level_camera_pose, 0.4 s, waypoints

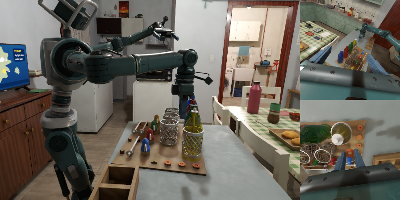R 127 228 733, -1 100 1, 2 1 -100, 26. L 108 -79 1282, 30 37 -88, -95 0 -32, 110. Base. Camera 421, 1 23 97, 100 -2 0
R532557433499600501502501400026 L527480570530537412405500468110 B500500500

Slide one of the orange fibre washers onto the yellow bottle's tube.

R545541438500600500510500400016
